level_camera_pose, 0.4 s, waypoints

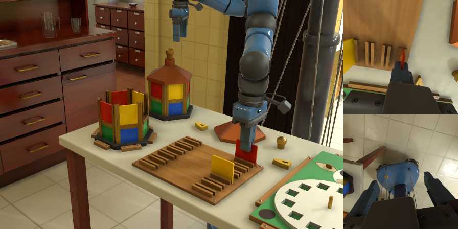R 40 321 1688, 0 100 0, 31 0 95, 94. L 209 471 937, 0 100 0, 66 0 75, 3. Base. Camera 526, 0 38 93, 100 -1 0
R510580672500600500531500595094 L552618484500600500566500575003 B500500500

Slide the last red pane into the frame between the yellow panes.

L544602489500600500572501569000
